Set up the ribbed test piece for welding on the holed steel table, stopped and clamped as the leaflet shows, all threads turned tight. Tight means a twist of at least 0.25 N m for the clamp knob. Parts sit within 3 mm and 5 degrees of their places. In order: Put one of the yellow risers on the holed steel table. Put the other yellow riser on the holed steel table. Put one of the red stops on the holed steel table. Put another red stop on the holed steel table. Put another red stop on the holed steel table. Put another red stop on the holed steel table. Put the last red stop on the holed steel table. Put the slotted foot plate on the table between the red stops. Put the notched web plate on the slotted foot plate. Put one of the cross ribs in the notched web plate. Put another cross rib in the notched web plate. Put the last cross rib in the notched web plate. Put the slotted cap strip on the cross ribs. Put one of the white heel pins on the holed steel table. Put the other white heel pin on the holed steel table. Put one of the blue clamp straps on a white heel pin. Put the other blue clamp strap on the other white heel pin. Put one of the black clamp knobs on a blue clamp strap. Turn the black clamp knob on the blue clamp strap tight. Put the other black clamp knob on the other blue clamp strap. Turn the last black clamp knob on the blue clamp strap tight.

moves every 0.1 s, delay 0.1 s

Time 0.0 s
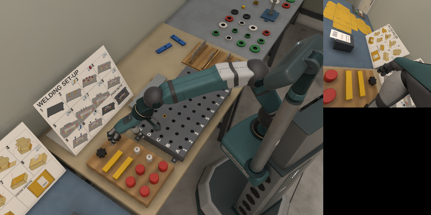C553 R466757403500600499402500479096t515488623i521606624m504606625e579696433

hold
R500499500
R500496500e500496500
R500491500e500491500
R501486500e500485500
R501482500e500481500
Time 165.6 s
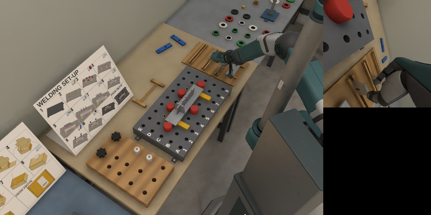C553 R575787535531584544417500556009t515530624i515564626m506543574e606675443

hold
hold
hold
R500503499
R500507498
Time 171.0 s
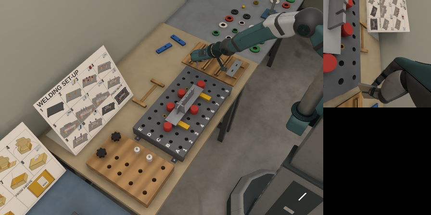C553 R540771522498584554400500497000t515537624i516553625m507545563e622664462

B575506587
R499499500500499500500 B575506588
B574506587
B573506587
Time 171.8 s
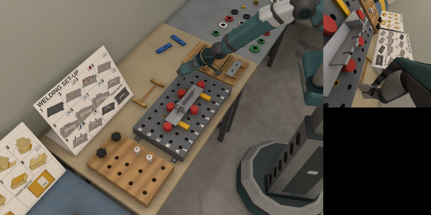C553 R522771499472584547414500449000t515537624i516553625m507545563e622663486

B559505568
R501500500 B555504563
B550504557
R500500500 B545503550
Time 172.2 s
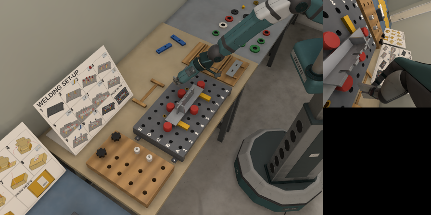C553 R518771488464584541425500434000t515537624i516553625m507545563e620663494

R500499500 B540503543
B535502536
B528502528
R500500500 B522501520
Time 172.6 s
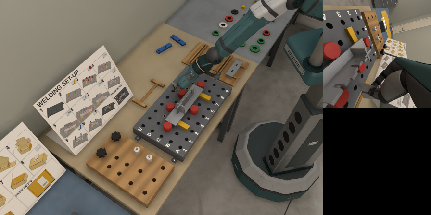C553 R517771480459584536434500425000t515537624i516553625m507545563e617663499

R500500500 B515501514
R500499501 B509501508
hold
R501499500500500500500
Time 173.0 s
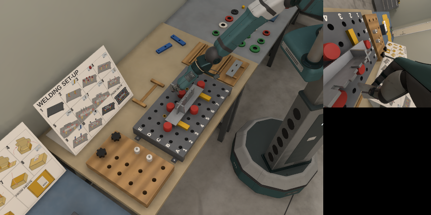C553 R516771480458584535436500423000t515537624i516553625m507545563e616663501

hold
hold
hold
hold
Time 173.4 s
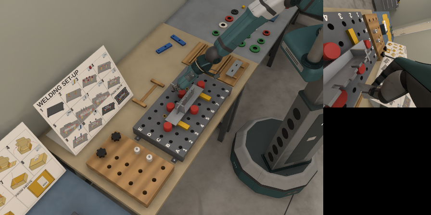C553 R516771480458584535436500423000t515537624i516553625m507545563e616663502

hold
hold
Rt503512497
hold
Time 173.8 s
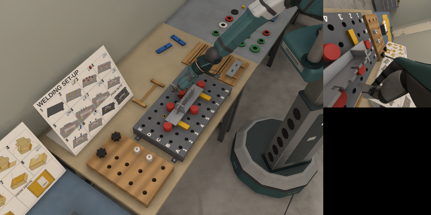C553 R516771480458584535436500423000t515537624i516553625m507545563e616663501

hold
R500496500
R500492500
R502485499
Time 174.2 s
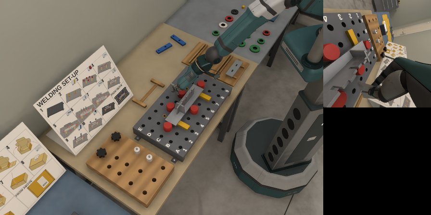C553 R516770480458584535436500423000t516537624i516553625m507545563e616663501

R505480497500499501500
R510476493500498502500
R517475488500497503500
R524474482500496504500
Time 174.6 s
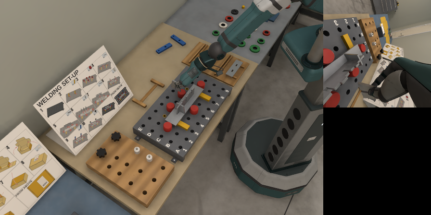C553 R520761477455583534438498421000t516537624i516553625m507545563e621655501

R528474478500494505500
R525491480500495504500
R518514486500496503500
R510527493
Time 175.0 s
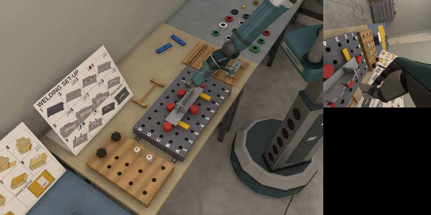C553 R529756469448580530444495418000t516537624i516553625m507545563e627648499

R503525497
R502517499
R501507500t501512496
R500502500
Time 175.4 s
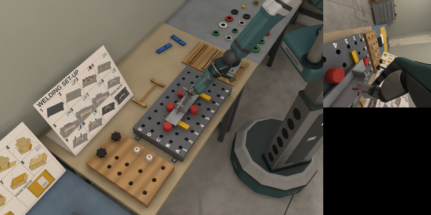C553 R530765468448580529445494417000t516537624i516553625m507545563e624653497

hold
hold
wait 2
R500500500501500499500
R500501500501499499500
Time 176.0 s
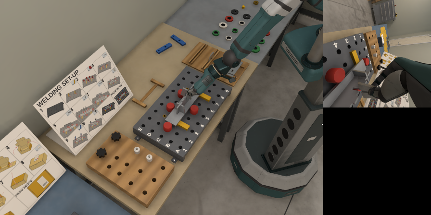C553 R530765468448580529445494417000t516537624i516553625m507545563e623653497

R501503500
R501504500
R501505500
R500506500
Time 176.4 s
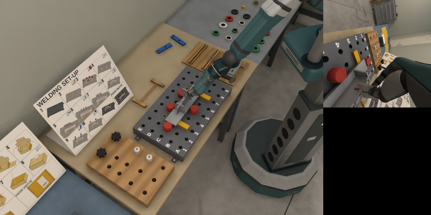C553 R530766468448580530445496416000t516537624i516553625m507545563e623654497

R500506500
R500506501
R501505501
R501505500
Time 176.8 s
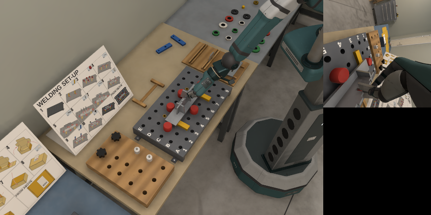C553 R530769468448580530445496416000t516537624i516553625m507545563e622656496

R500506500
R500506500
R500506501
R500505500500500500500
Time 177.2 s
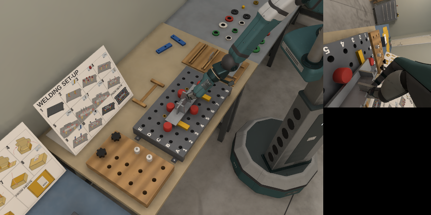C553 R530772468448580530445496416000t516537624i516553625m507545563e621658496

R500505500
R501505500
R501506500
R501506500
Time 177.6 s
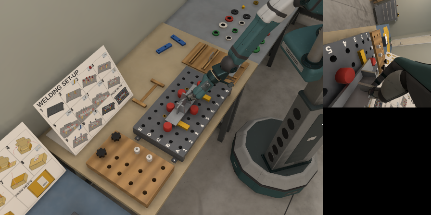C553 R530774468448580530445496416000t516537624i516553625m507545563e620660496

R500505500
R500505500
R500505500
R501506500
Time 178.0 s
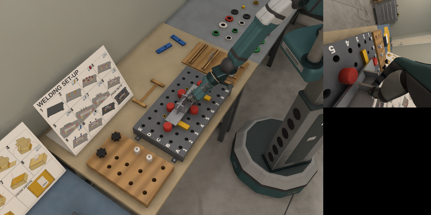C553 R530776468448580530445496416000t515537624i516553625m507545563e619661495

R501506500
R501505500
hold
hold
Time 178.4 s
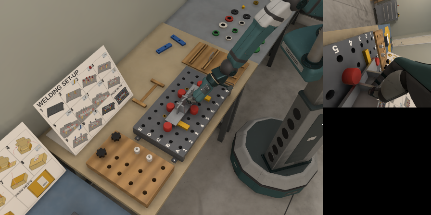C553 R530779468448580530445496416000t515537624i516553625m507545563e618663495

Rt501508497i501493497
Rt500502499i500498499
Rt500498500i500501500
Rt500496500i499503500
Rt500493500i499508499m500500501
Rt501493500i499509499m500500502
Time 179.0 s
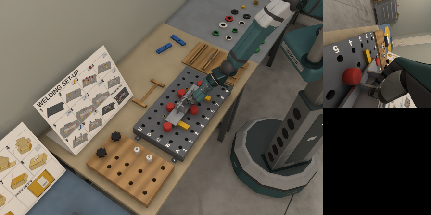C553 R531779468448580530445496416000t515535624i516556626m507545563e618663495

Rt500497500i499506500m500499507
Rm500499505
R500495500m500498505
R500480500t500501500m500499504
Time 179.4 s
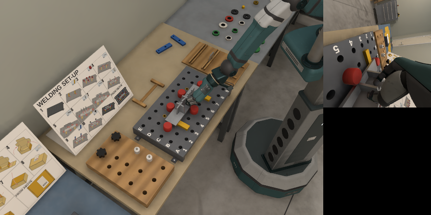C553 R531779468448580530445496416008t515530624i515563625m507544568e618663495

R497468504500501499500t500499500i500501500
R490470514500503497500
R484482522500505496500m500501502
R484495522500505497500
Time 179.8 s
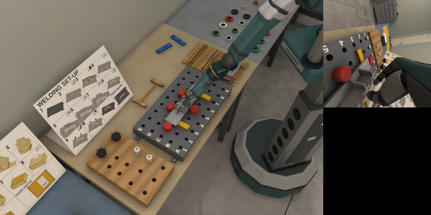C553 R528768472451581532443497418008t515530624i515564625m507542572e621656499

R489503516500503498500
R496504509m499501501
R499501503
R500500501500500500500
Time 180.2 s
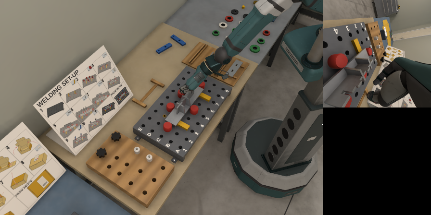C553 R525769477455582534439499421009t515530624i515564625m506543574e620657500

hold
B500500498
R500499500 B500500488
B500500470
R500499502 B499500452
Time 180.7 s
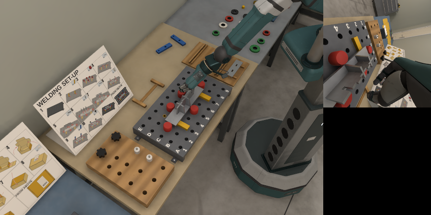C553 R524769483456582535436499423009t515530624i515564625m506544574e619657503

R500500502 B499500439
R500500501 B500500433
B501500433
B501500439
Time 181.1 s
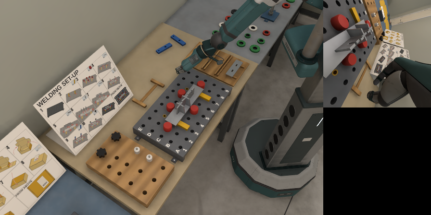C553 R522769510462582542425499434009t515530624i515564625m506544574e620657513

B501500451
B501500468
R500500499 B500500486
R500500498 B497500493
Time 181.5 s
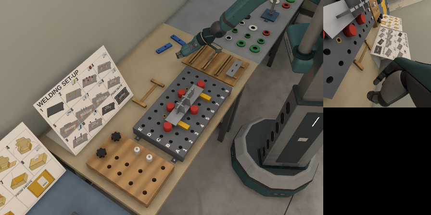C553 R524769532468582546417499444009t515530624i515564625m506544574e622657524

B490500491
B482500483
B474501478
R500499500 B467501472
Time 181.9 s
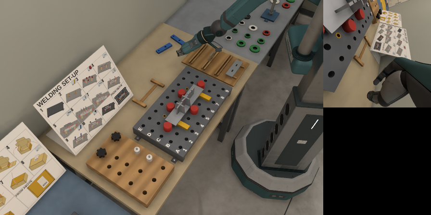C553 R525769536471583548414499449009t515530624i515564625m506544574e622657521

B460501466
B454501460
R501500500 B448501452
B443502445
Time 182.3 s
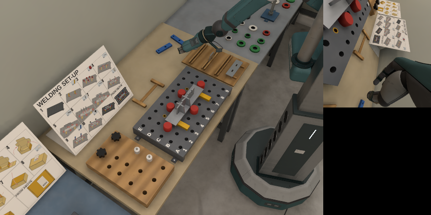C553 R528769539476582551409499459009t515530624i515564625m506544574e622657515

B438502438
R500500501 B434503433
B430503428
B427504423
